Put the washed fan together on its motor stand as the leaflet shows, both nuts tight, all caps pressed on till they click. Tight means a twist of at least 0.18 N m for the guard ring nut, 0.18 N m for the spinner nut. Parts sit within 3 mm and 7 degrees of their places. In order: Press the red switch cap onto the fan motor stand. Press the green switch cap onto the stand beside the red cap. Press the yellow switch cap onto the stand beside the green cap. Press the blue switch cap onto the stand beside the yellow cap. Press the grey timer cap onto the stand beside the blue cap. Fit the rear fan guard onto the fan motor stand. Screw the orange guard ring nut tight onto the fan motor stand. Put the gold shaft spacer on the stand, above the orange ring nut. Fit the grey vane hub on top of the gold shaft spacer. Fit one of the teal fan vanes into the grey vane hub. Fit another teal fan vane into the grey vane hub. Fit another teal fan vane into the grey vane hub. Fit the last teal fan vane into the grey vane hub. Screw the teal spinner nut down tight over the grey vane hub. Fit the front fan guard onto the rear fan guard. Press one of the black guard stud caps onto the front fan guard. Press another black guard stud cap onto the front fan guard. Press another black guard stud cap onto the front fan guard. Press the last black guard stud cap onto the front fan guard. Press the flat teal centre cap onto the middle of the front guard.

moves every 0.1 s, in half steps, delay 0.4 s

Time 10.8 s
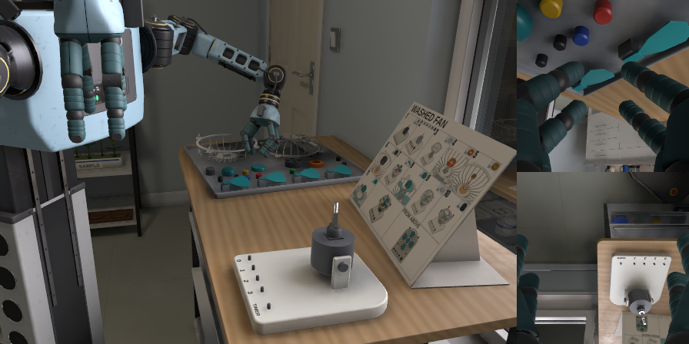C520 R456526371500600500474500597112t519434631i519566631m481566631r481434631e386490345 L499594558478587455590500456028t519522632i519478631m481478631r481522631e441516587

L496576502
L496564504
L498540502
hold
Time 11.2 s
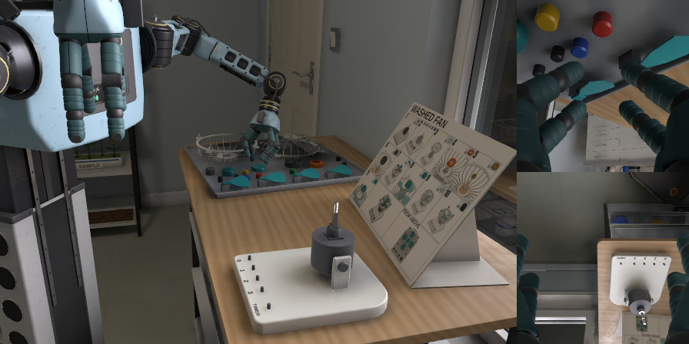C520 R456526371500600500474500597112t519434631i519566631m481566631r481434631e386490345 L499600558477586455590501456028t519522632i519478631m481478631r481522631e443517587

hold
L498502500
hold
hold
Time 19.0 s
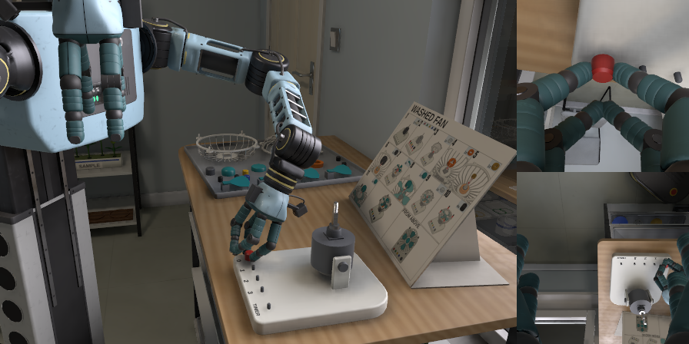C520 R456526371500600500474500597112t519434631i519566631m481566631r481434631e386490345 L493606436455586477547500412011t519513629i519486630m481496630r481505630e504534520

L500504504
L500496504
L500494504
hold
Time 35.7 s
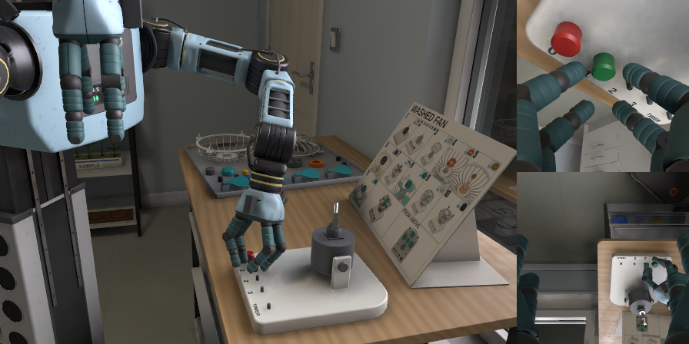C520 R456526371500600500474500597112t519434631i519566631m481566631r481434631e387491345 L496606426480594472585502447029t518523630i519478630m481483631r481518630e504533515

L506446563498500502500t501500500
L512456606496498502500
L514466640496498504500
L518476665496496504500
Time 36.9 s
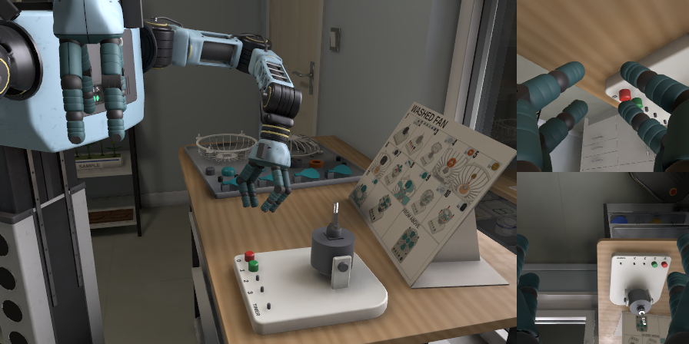C520 R456526371500600501474499597112t519434631i519566631m481566631r481434631e387491345 L501594467480592466587500450027t519521631i519478631m481479631r481522631e494526555

L482512681496496504500
Re500498500 L476516679496496504500e370474553
L470518678
L466520678496498504500
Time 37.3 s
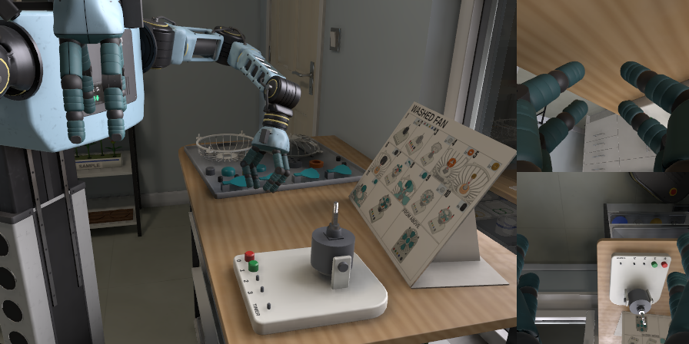C520 R456526371500600501474499597112t519434631i519566631m481566631r481434631e387491345 L502594494479590463587500452027t519521631i519478631m481479631r481522631e476523575

L460524675496498504500
L456526675496496504500
L457526673496496504500e425490507
L457526665496496504500
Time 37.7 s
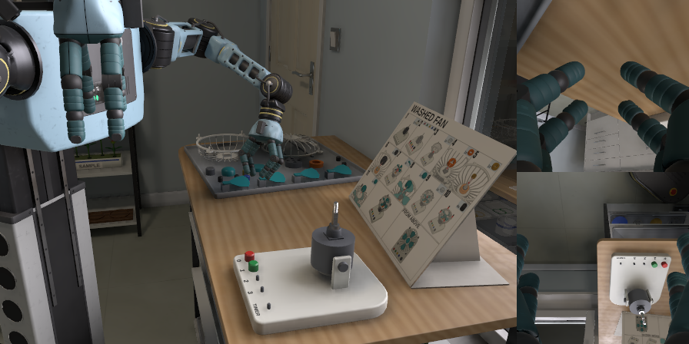C520 R456526371500600500474499597112t519434631i519566631m481566631r481434631e387490345 L499596521479589460589500453027t519521631i519478631m481479631r481522631e456518584

L461526649
L468530615498498502500
L476530582
L485524547
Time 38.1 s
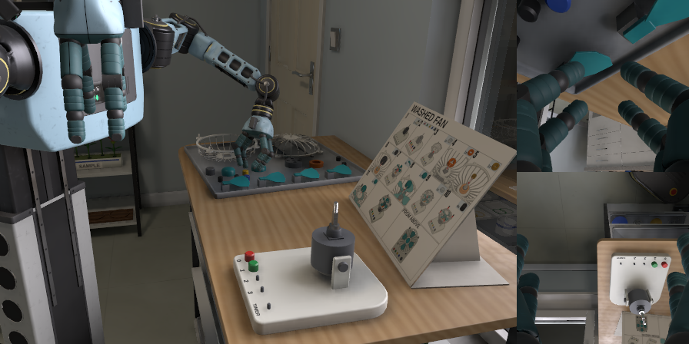C520 R456526371500600500474500597112t519434631i519566631m481566631r481434631e387490345 L494600547479588457589500455027t519521631i519478631m481479631r481522631e441515587

hold
hold
hold
hold
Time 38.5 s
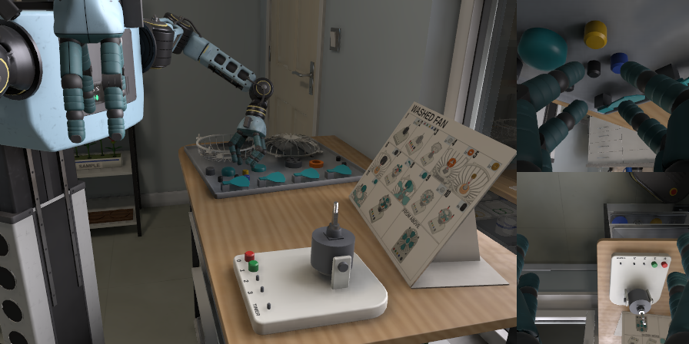C520 R456526371500600500474500597112t519434631i519566631m481566631r481434631e387490345 L489604564478586455590500456027t519521631i519478631m481479631r481522631e437515587

hold
hold
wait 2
L498498498
hold
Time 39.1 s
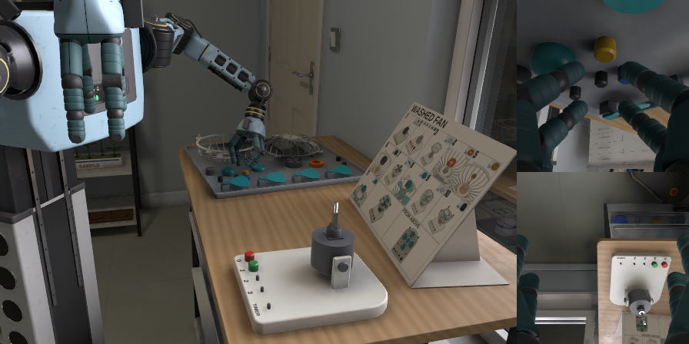C520 R456526371500600500474500597112t519434631i519566631m481566631r481434631e387490345 L489606566478587455590500456027t519521631i519478631m481479631r481522631e437515587

hold
hold
L498518496
L498534496
L498536496
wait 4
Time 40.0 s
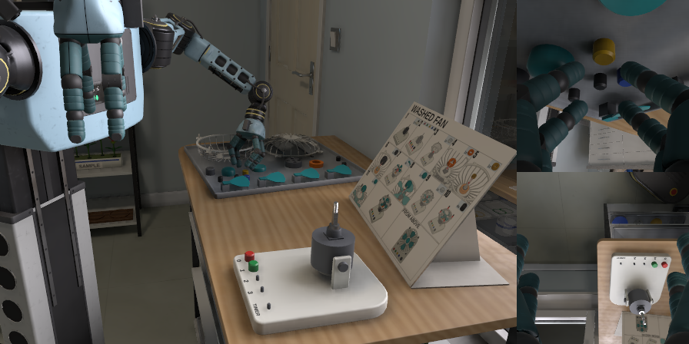C520 R456526371500600500474500597112t519434631i519566631m481566631r481434631e387490345 L489608566478587455590500456027t519521631i519478631m481479631r481522631e439516587

hold
Lt500496500i500504500m500505500r500495500
hold
L500498500m500505500
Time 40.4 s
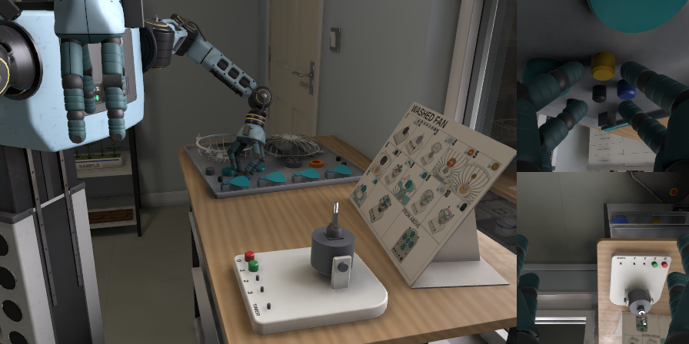C520 R456526371500600500474500597112t519434631i519566631m481566631r481434631e387490345 L489611566478587455590500456027t519521631i519478631m481479631r481522631e440516587

Lt500496500i500504500m500505500r500495500
Lt500496500i500504500m500505500r500495500
Lt500496500m500505500
Lt500501500i500499500m500505500r500495500
Lm500505500r500495500
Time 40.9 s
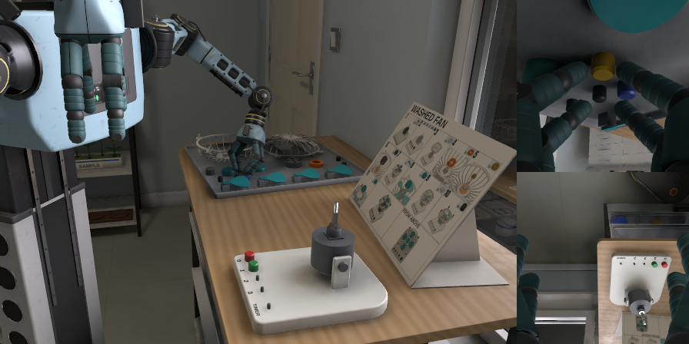C520 R456526371500600500474500597112t519434631i519566631m481566631r481434631e387490345 L489611566478587455590500456020t519517631i519481631m481483631r481518631e440516587

Lm500505500
Lm500505500r500495500
Lm500505500r500495500
Lr500495500
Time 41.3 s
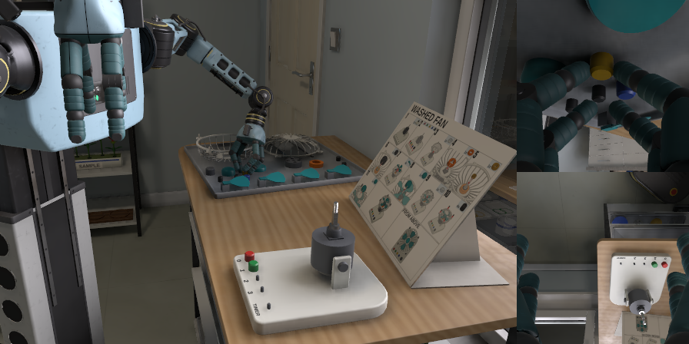C520 R456526371500600500474500597112t519434631i519566631m481566631r481434631e387490345 L489611566478587455590500456016t519515631i519483631m481488631r481513631e440516587

Lt500497499i500504499m500504498r500496498
Lt500493498i500511497m500511495r500490495
Lt500496500i500504500m500502499r500497499
Lt500499500i500502499m500505498r500495498
Lt500495498i500508497m500511495r500489495
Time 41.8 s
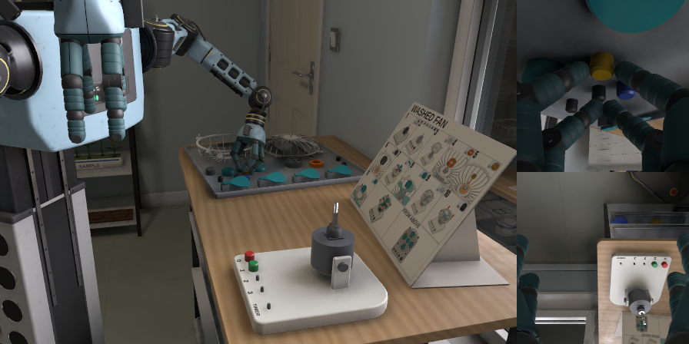C520 R456526371500600500474500597112t519434631i519566631m481566631r481434631e387490345 L489611566478587455590500456018t519517631i519482631m481494632r481507632e440516587

Lt500491496i500515494m500517491r500483492
Li500515494m500517491r500483491
Li500515494m500517491
Li500515494
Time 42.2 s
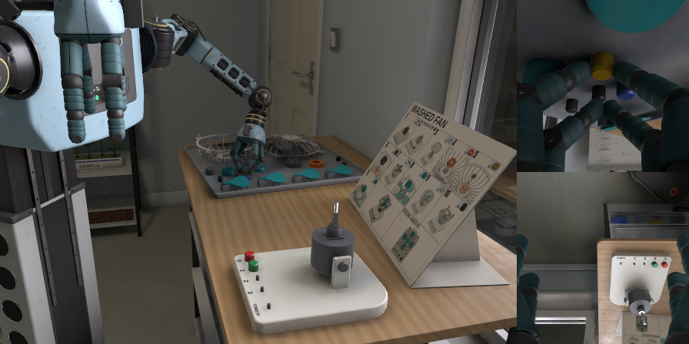C520 R456526371500600500474500597112t519434631i519566631m481566631r481434631e387490345 L489611566478587455590500456015t519515631i519483631m481494631r481507631e440516587

hold
hold
hold
hold
hold
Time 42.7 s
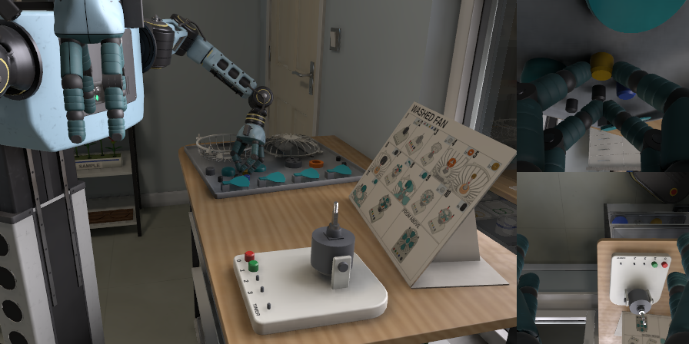C520 R456526371500600500474500597112t519434631i519566631m481566631r481434631e387490345 L489611566478587455590500456013t519514630i519484630m481495631r481506631e440516587

L498476500
L498452496
L498436476
L501436450e472488499
L503444410500502500500e480496500
L507454374
L509464348498504500500
L511472334498504500500
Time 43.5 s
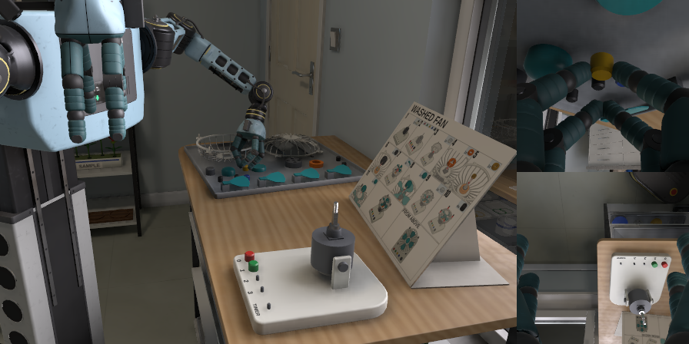C520 R456526371500600500474500597112t519434631i519566631m481566631r481434631e387490345 L489606565478587455590500456013t519514630i519484630m481495631r481506631e438515587

L509480330
L509484326498504500500
L507486326
L507488326
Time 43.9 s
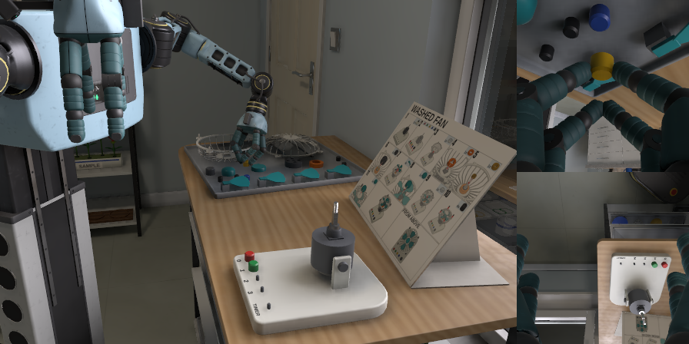C520 R456526371500600500474500597112t519434631i519566631m481566631r481434631e387490345 L490598549478587456590500455013t519514630i519484630m481495631r481506631e436514587

L508490324498502500500
L508492324498504500500
L508494324
L508496324
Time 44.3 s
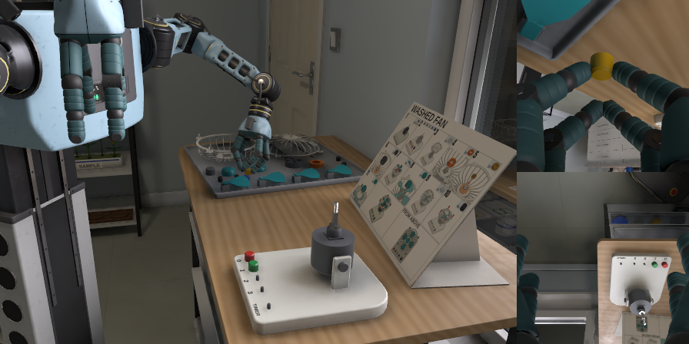C520 R456526371500600500474500597112t519434631i519566631m481566631r481434631e387490345 L492596524477587457589501453013t519514630i519484630m481495631r481506631e447515586

L510498324496502500500e638534403
L510500324496502500500e634528387
L509504326
L509504326498502498500
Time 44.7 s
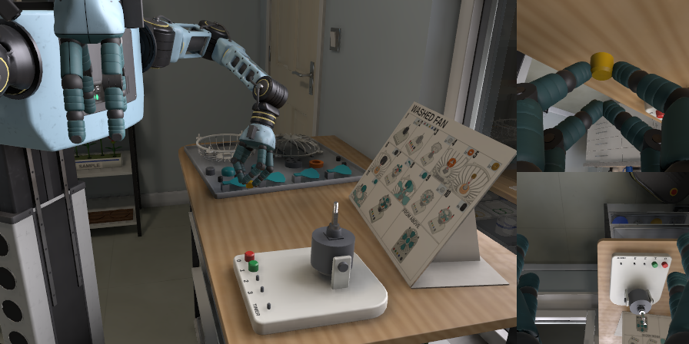C520 R456526371500600500474500597112t519434631i519566631m481566631r481434631e387490345 L494594498476587457588501452013t519514630i519484630m481495631r481506631e466520580

L509506326498502498500
L510508324498504498500
L508510324
L507510326498502498500
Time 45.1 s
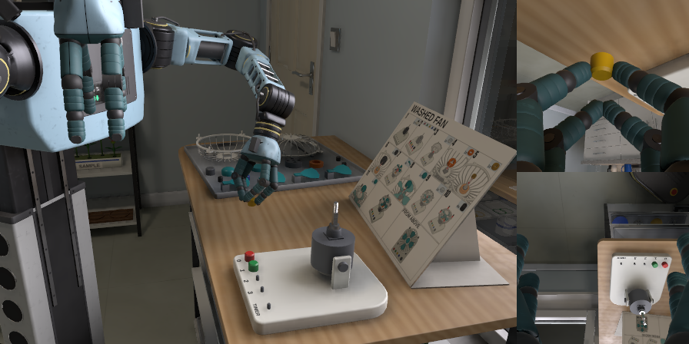C520 R456526371500600500474500597112t519434631i519566631m481566631r481434631e387490345 L495595471474587457587501450013t519514630i519484630m481495631r481506631e487525565

L506512338498502498500e530518340
L506514356
L505520392
L503524428498500498500
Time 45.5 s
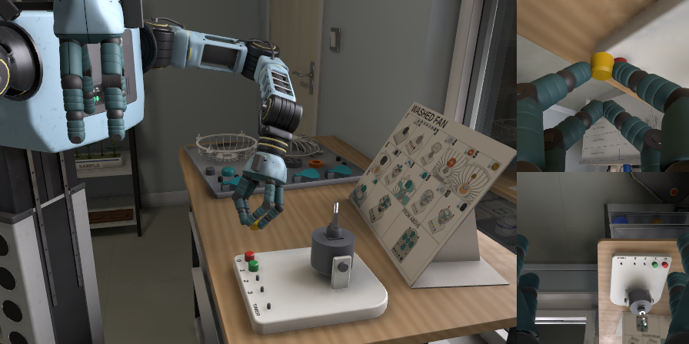C520 R456526371500600500474500597112t519434631i519566631m481566631r481434631e387490345 L497596445474587458586501449013t519514630i519484630m481495631r481506631e500529542

L502520462
hold
hold
hold
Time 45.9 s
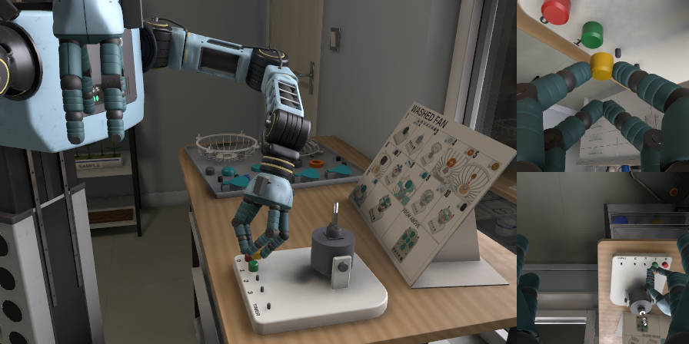C520 R456526371500600500474500597112t519434631i519566631m481566631r481434631e387490345 L498598422473587458585501447013t519514630i519484630m481495631r481506631e504532519

L498500500
hold
hold
L500504504498500502500
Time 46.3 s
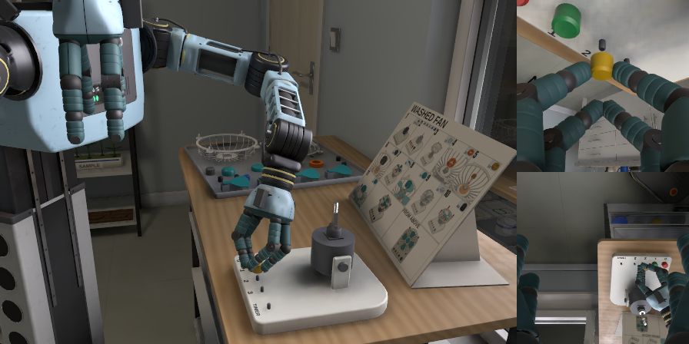C520 R456526371500600500474500597112t519434631i519566631m481566631r481434631e387490345 L499601417473587458585500447013t519514630i519484630m481495631r481506631e504534514

L501508506
L501512506
L502512504
L500514502500500502500
L498514502
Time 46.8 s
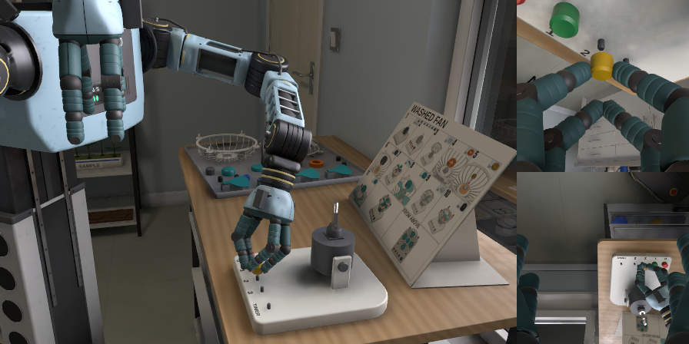C520 R456526371500600500474499597112t519434631i519566631m481566631r481434631e387491345 L498601417474587458585500447013t519514630i519484630m481495631r481506631e504534514

L498510502
hold
hold
hold
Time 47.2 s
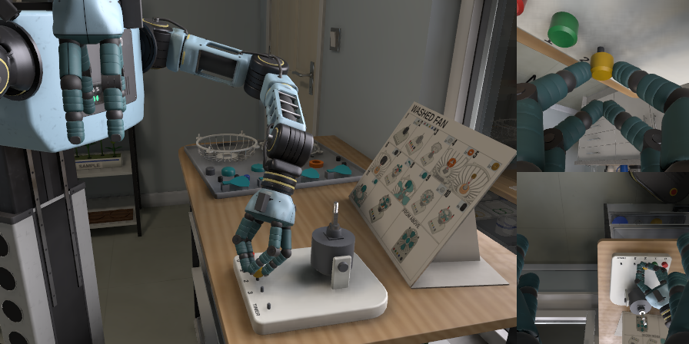C520 R456526371500600500474500597112t519434631i519566631m481566631r481434631e387491345 L499603417473586457585501447013t519514630i519484630m481495631r481506631e503535514

hold
hold
hold
L500500504
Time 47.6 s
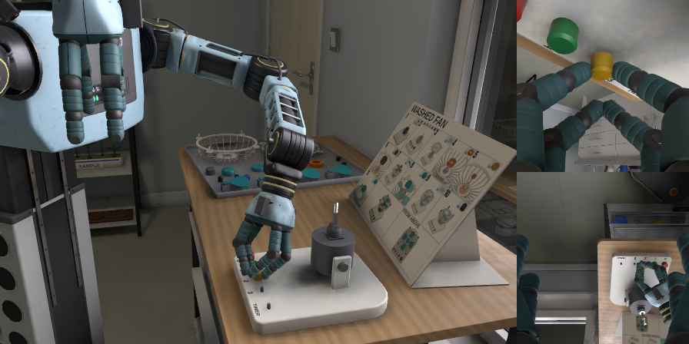C520 R456526371500600500474500597112t519434631i519566631m481566631r481434631e387491345 L499604417472586457585501447013t519514630i519484630m481495631r481506631e503536514

hold
hold
hold
L500500504t499489496i500520491m500521488r500479489
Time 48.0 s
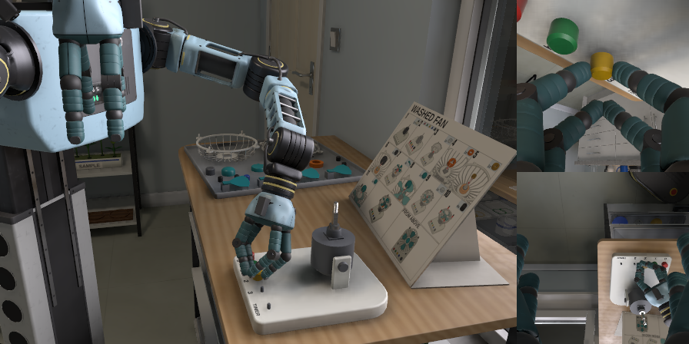C520 R456526371500600500474500597112t519434631i519566631m481566631r481434631e387491345 L499604417472586457585501447013t519514630i519484630m481495631r481506631e503536514

L500504504t499481490i500532481m500533476r500468477
L500508504t500475486i500539473m500539467r500461468
L498512502t500474485i500539472m500540466r500461467
L498514502t500475486
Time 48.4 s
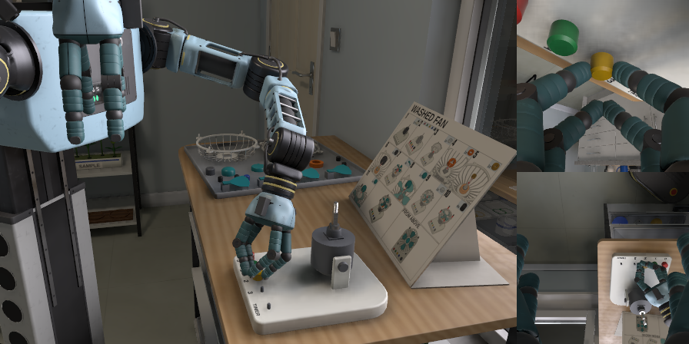C520 R456526371500600500474500597112t519434631i519566631m481566631r481434631e387491345 L499604417472586457585501447013t519514630i519484630m481495631r481506631e503536514

L498514502
L500514504i500539472
L500510502
L500500502
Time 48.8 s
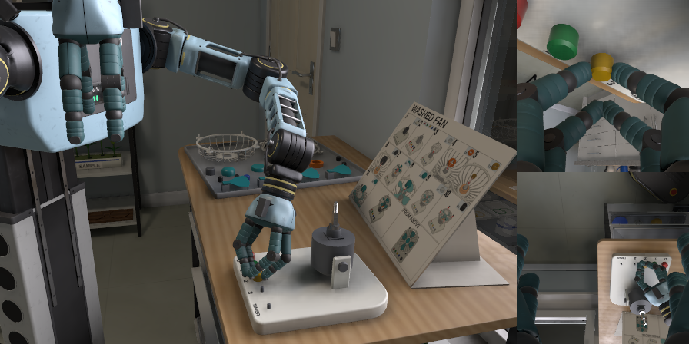C520 R456526371500600500474500597112t519434631i519566631m481566631r481434631e387491345 L499605418472586457585501447011t519513629i519485630m481496631r481505631e503537514

L500492502
L500490502
hold
hold
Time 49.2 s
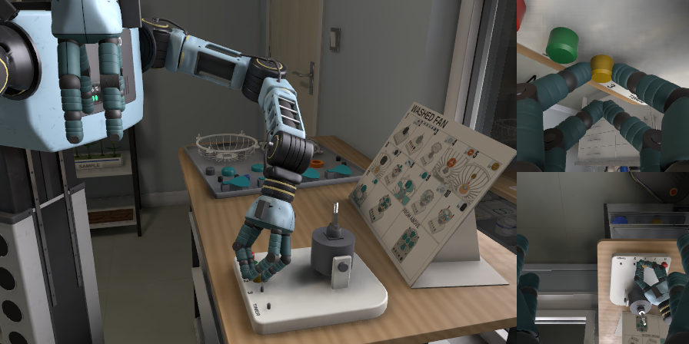C520 R455526371500600500474500597112t519434631i519566631m481566631r481434631e387490345 L499606418472586457585501447011t518513629i519485630m481496631r481505631e503537514

hold
Lt500487494i500522489m500523486r500478486
Lt499500500i500499500m500501500r500501500
Lt500502500i500498500m500498500r500502500
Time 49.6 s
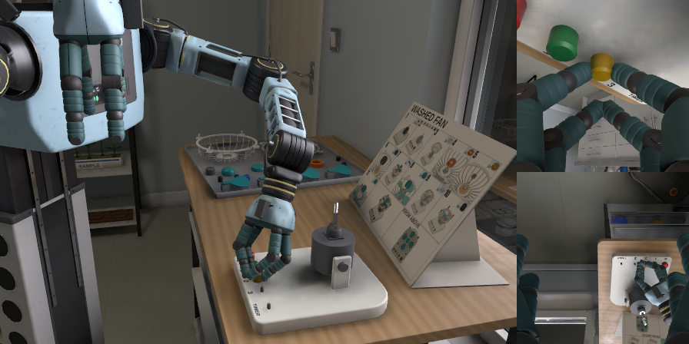C520 R456526371500600500474499597112t519434631i519566631m481566631r481434631e387490345 L499606417472586457585502447011t518513629i519485630m481496631r481505631e503537514

Lt500504500i500496500m500496500r500504500
L498496504t500509501i500493500m500487500r500512500
Lt500509501i500492500m500486500r500513500
Lt500504501i500496500
Li500501501
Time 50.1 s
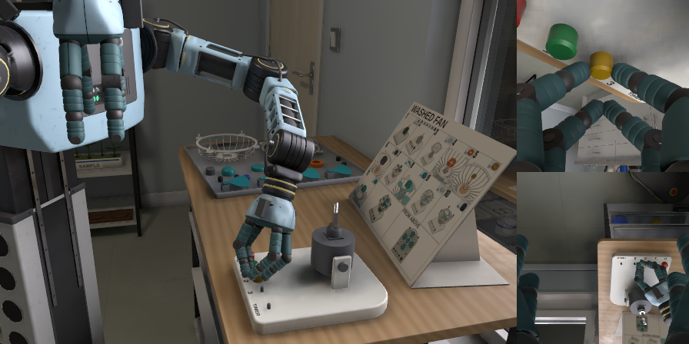C520 R456526371500600500474500597112t519434631i519566631m481566631r481434631e387491345 L499605417472586457585501447016t518514630i519482631m481494632r481507631e503537514

L498486504r500503500
L498464504
L498446520500502500500i500501500
L495442548500506500500
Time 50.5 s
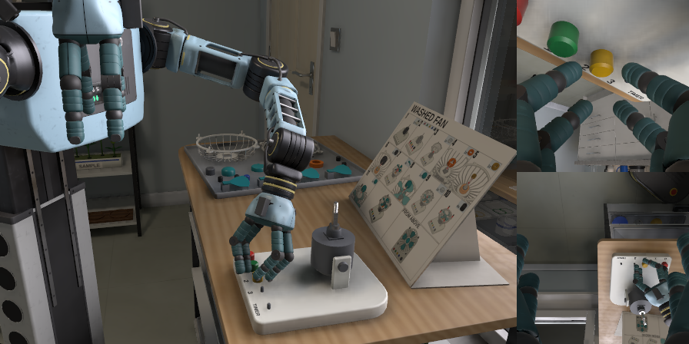C520 R456526371500600500474500597112t519434631i519566631m481566631r481434631e387491345 L499605418472586457585501447031t518522631i519476631m481482632r481518631e503536514

L493450588500512500500
L489460628500518500500
L486468657500524500500
L485476673500526500500
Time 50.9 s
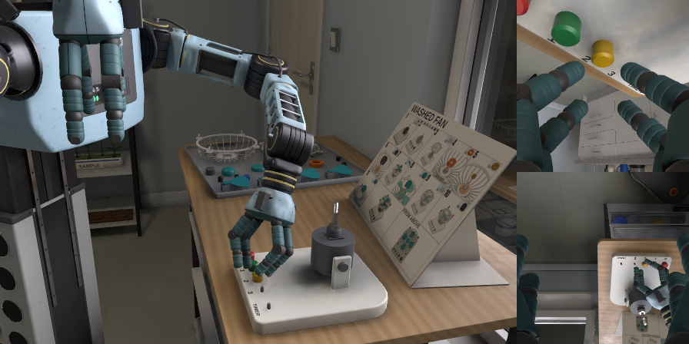C520 R456526371500600500474500597112t519434631i519566631m481566631r481434631e387491345 L499601418472586457585501447027t518521631i519478631m481479632r481521631e503535515

L484484681500528500500
L482488683502528500500
L482492685502528502500
L482496685502528502500
